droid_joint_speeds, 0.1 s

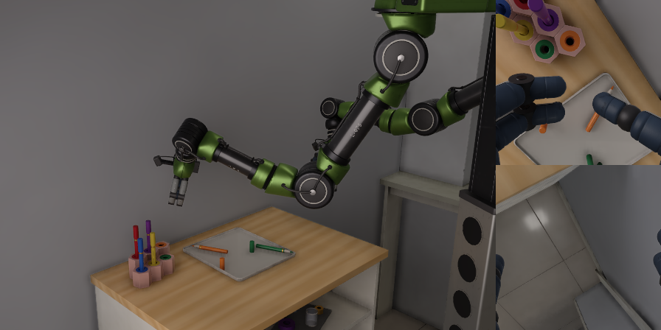R joints -30 48 44 15 -110 23, 639 129 151, 28 15 -95, 95 10 30, 126, tips 0 -75 146, 12 73 147, -12 73 147. L joints 61 23 92 39 -89 107, 422 693 195, 11 21 -97, 96 -27 6, 20, tips 0 20 131, 12 -18 131, -12 -17 131. Torso joints 711. Base. Camera -1053 939 781, 91 -28 -31, -30 -96 1

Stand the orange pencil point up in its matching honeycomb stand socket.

[0.00, -0.01, 0.02, 0.00, -0.01, 0.00, 0.00, 0.000, 0.000, 0.000, 0.000, 0.000, 0.000, 0.000, 0.000, 0.000, -0.29, -0.14, -0.23, 0.03, -0.09, -0.30, 0.85, 0.000, 0.000, 0.000, 0.000, 0.000, 0.000, 0.000, 0.000, 0.000, 0.000, 0.000, 0.000, 0.00]
